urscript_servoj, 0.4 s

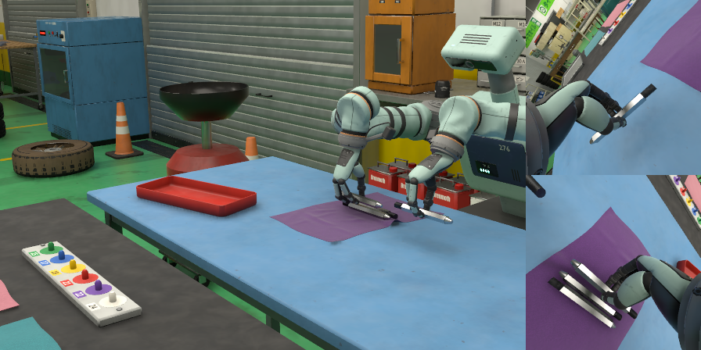R joints 114 29 -57 63 122 -129 104, 631 -3 41, -43 0 -90, 90 -4 -43, 9, tips 12 25 104, 18 46 105, 3 47 104. L joints 118 74 -77 97 103 -87 79, 661 217 72, 0 0 -100, -100 0 0, 8, tips 13 -24 104, 18 -45 105, 3 -46 105. Torso joints 80. Base. Camera 1624 1143 495, -53 -81 -25, -83 55 -3
servoj([1.9920, 0.5146, -0.9905, 1.1019, 2.1254, -2.2516, 1.8083]) # right
rq_move(228) # right
set_thumb([0.012, 0.025, 0.104]) # right
set_index([0.018, 0.046, 0.105]) # right
set_middle([0.003, 0.047, 0.104]) # right
servoj([2.0527, 1.2893, -1.3375, 1.6969, 1.7985, -1.5126, 1.3722]) # left
rq_move(229) # left
set_thumb([0.013, -0.024, 0.104]) # left
set_index([0.018, -0.045, 0.105]) # left
set_middle([0.003, -0.046, 0.105]) # left
set_torso([0.080])
set_base([0.000, 0.000, 0.0000])

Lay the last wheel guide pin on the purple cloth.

servoj([1.9554, 0.5119, -1.0067, 1.1176, 2.1321, -2.2411, 1.8153]) # right
rq_move(255) # right
set_thumb([0.014, 0.043, 0.098]) # right
set_index([0.017, 0.034, 0.100]) # right
set_middle([0.003, 0.043, 0.103]) # right
servoj([2.0534, 1.2900, -1.3372, 1.6976, 1.7999, -1.5135, 1.3723]) # left
rq_move(255) # left
set_thumb([0.019, -0.060, 0.086]) # left
set_index([0.016, -0.022, 0.093]) # left
set_middle([0.004, -0.037, 0.100]) # left
set_base([0.000, 0.000, -0.0001])
